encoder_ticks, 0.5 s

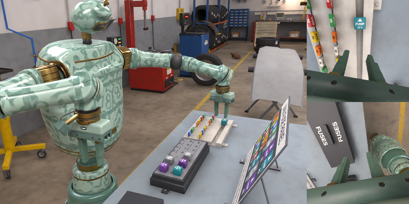R joints 111 84 -97 124 -124 117 -93, 355 -384 222, -1 0 -100, -100 -7 1, 40. L joints 82 54 -82 76 115 -102 -49, 535 395 102, 0 0 -100, 97 -23 0, 40. Torso joints 358. Base. Camera 819 -911 618, -43 84 -32, 90 45 -3
3307,2999,943,3459,643,3384,995,40,2978,2662,1115,2917,3352,888,1487,40,358,0,0,2048

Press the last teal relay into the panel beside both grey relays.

3306,2999,943,3459,643,3384,995,40,2954,2666,1099,2771,3335,961,1462,40,358,0,0,2048
